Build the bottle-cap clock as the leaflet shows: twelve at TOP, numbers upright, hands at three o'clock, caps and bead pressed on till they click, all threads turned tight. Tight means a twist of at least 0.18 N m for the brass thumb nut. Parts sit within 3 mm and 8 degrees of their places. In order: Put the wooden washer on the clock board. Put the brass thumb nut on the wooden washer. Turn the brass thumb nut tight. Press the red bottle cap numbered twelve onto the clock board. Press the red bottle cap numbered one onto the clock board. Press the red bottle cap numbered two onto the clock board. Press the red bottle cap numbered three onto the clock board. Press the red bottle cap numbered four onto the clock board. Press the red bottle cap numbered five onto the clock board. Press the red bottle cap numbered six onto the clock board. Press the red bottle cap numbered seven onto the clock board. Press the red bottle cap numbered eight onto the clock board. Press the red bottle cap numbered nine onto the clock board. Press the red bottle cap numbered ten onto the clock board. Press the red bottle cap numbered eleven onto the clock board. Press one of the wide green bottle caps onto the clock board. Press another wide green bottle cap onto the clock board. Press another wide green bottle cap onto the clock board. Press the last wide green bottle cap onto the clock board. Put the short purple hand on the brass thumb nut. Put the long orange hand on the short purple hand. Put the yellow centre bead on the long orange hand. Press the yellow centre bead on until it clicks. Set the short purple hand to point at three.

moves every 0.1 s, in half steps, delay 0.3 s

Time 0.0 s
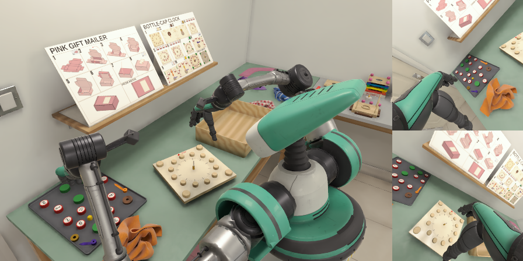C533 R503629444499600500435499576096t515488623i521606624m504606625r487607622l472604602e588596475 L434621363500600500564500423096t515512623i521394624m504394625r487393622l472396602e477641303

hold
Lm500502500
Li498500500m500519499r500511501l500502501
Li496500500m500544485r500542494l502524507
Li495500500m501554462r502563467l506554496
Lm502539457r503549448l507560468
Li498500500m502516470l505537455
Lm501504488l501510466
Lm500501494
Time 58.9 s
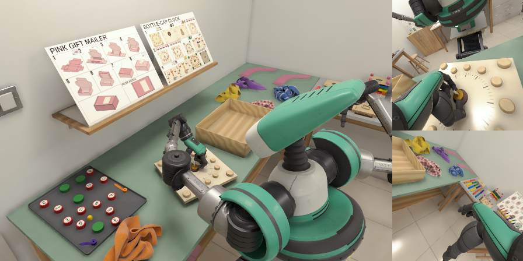C533 R664656510499600500517500599096t515488623i521606624m504606625r487607622l472604602e686657423 L494698471493598480406500534011t518471606i517435609m506455563r490457556l478458551e482646411

L501498498499478502500t500503499i500497500
L499498498500464500500t500504499i500497500
L498500499501442498500
L496500499501422498500t500501500i500498499m500501502r500501502l500501501e439500430
L497500497500406500500t499499500m500501506r500501504l501502503
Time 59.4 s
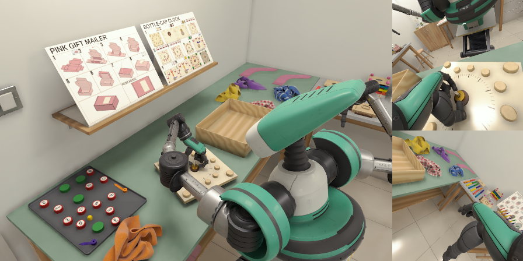C533 R664656510499600500517500599096t515488623i521606624m504606625r487607622l472604602e686657423 L495697471495598479402499521016t518475606i518432609m506455563r490457556l478458551e480646410

L497498497500396500500i499500500l501502506
L497498497501390498500i499501500m500500506r500501506e442484390
L499498496501390498500t500500501m500500505
L499500496500400500500r500501503l500500502
L499500496500410500500r500500502e487446438
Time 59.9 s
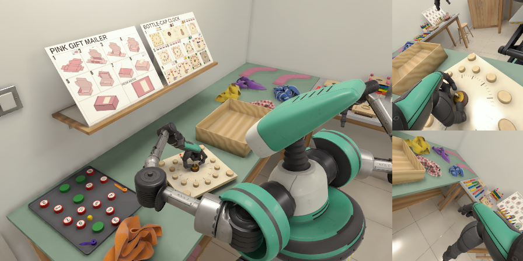C533 R664656510499600500517500599096t515488623i521606624m504606625r487607622l472604602e686657423 L494697471513598483423499436017t517476606i517430608m506456569r490459561l479460556e462645385

L499500496502416501500
L500500494499422502500
L500502494499428502500t501499500e510442493
L499502496499428502500t500499500
L499500496499424502500m500500501l500501501e512464516
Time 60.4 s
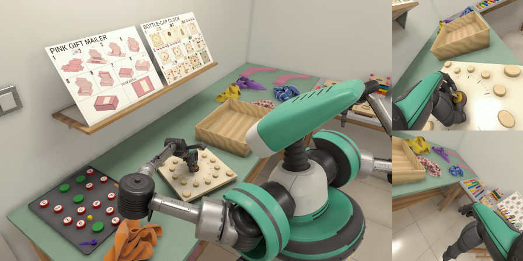C533 R664656510499600500517500599096t515488623i521606624m504606625r487607622l472604602e686658423 L494696471520598497488499401018t517476607i517431608m506456573r491459565l479460558e458634371

L499500498499422502500r500501501
L498498499499412502500m500500501l500500501
L500498500498398501500e529484575
L500498500499390504500
L502498501498388506500t500501500e553488605
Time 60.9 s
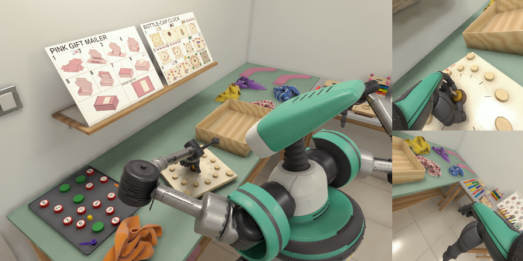C533 R664656510499600500517500599096t515488623i521606624m504606625r487607622l472604602e686658423 L494696471518598511554500416017t517475607i517431608m506456573r491460566l479461559e461624372

L502498501499388504500
L503496503499388504500e562514597
L503496503497402503500
L506496502498424501500
L504500499498450499500
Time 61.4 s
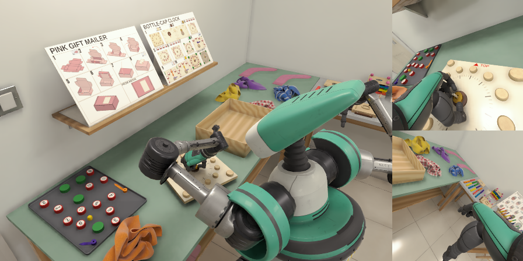C533 R664656510499600500517500599096t515488623i521606624m504606625r487607622l472604602e686658423 L494695471500598522600499500018t517476607i517431608m506456574r491460566l479461560e471621394

L502500501498474499500
hold
L501500498500498500500
hold
hold
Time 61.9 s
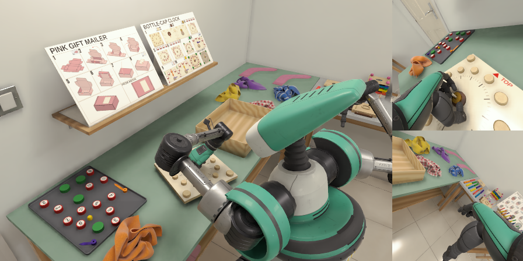C533 R664656510499600500517500599096t515488623i521606624m504606625r487607622l472604602e686657423 L494695472490598518587500550018t517476607i517431608m506456574r491460566l479461560e481626407

Lt500499500i500501500
L501502496t501495500i501505500
L502504492500502500500i501505500
L502504492500516500500i501505500e494492492
L499504496498534499500t499502500e487486482
L497502495498556499500t499499498i500503498
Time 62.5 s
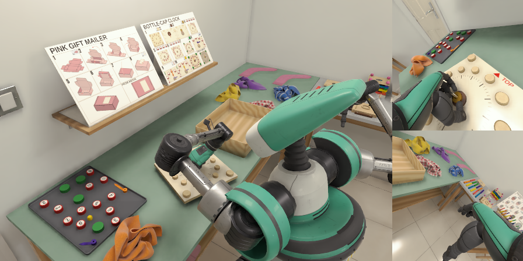C533 R664656510499600500517500599096t515488623i521606624m504606625r487607622l472604602e686657423 L494696471490598518587500550014t517474607i517434608m506456574r491460566l479461560e480626407

L497500497501576498500t499495497i500505497m500500497r500500498l500500497e462476445
L499502498501594498500t500493497i501506497r500500497l501500497
L499502498499606498500t500494498m500500497e443490409
L499502498499612496500t500494498i501507497m500500497r500500497l501499498e444496399
L501502498501612496500m500500497r500500497l500500498
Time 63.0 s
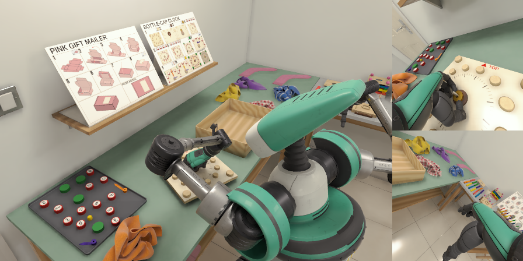C533 R664656510499600500517500599096t515488623i521606624m504606625r487607622l472604602e686657423 L494696470499598521600500504012t518473606i518436607m506456572r491460565l478461558e475623399

L502502499501608496500m500500497l500500498e463514412
Re500498500 L504502499501602496500m500500497r499500497l500500498e479502434
L504500499501590496500t499496498m500500497l500499498
L504500499501576496500t500497499m500500497r500499497l500499498
L504500501502570499500r500499498l500499498
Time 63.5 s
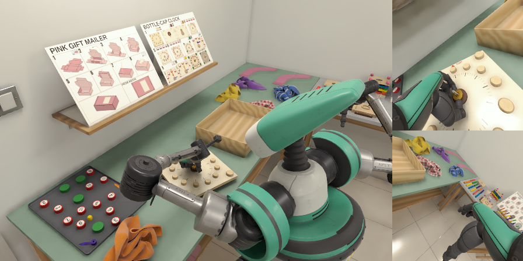C533 R663656510499600500517500599096t515488623i521606624m504606625r487607622l472604602e686657423 L494696471517598511557499418011t518471606i517434607m506456567r491460561l479460555e462623375

L505498504502570499500m500499498e487548496
L505498504501572496500r500499499l500499499
L505498504501574496500t501496498
L505498504501580498500
L507496504501594498500r499499499e513548562
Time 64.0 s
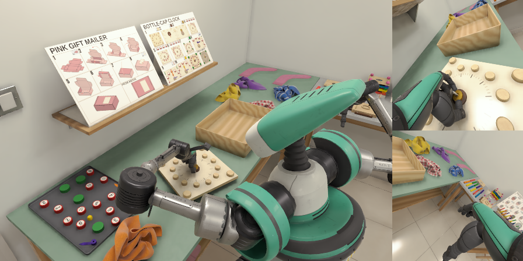C533 R664656510499600500517500599096t515488623i521606624m504606625r487607622l472604602e686657423 L494697470520598497490499400011t517471606i517435607m506456563r490459557l478459552e459628370

L507496504501604498500e526538584
L507496504502610499500e542528601
L508498502501614498500e558518610
L508498502500614500500e574508613
L506498502500606500500e579504602
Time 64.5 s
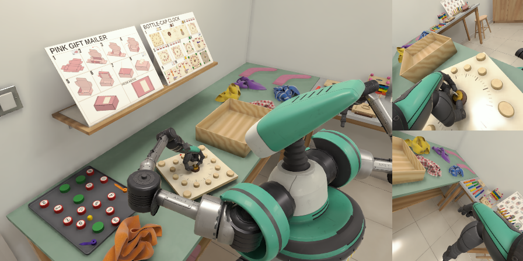C533 R663656510500600500517500599096t515488623i521606624m504606625r487607622l472604602e686658423 L494697470512598483420499440012t518472607i518435607m506455563r490458556l478458551e461642383

L504496501500586500500
L502496499499560502500
L502496501499530502500
hold
L500498500t498493497i502509497r500499500
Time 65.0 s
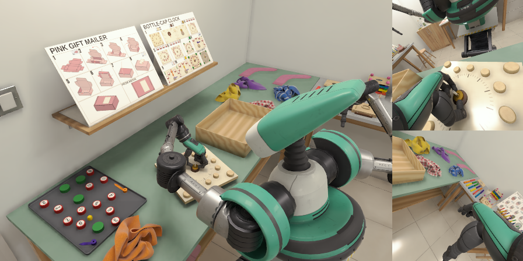C533 R664656510499600500517500599096t515488623i521606624m504606625r487607622l472604602e686657423 L495697470496598480404501527012t519472607i518436608m506455563r490458556l478458551e478645408

hold
Lt499495498i501506498
L500498500499496502500t501499499i500501499r500501500
L500498500499494502500t501501500i499499500
L500498500500492500500t501502500i500498500
